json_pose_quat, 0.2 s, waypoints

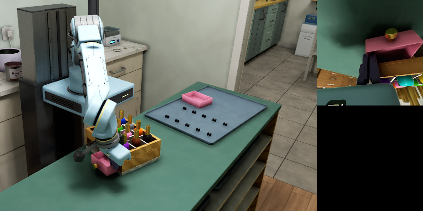R 552 -396 925, 7 26 -96, -97 26 0, 2. Base. Camera 1105 -1088 1524, -47 78 -41, 84 54 7
{"arm": {"position": [0.552, -0.396, 0.925], "rotation": [0.106, -0.604, 0.786, 0.083], "gripper": 0.002}, "base": [0.000, 0.000, 0.000]}

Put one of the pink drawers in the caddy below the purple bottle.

{"arm": {"rotation": [0.106, -0.604, 0.786, 0.084], "gripper": 0.017}}
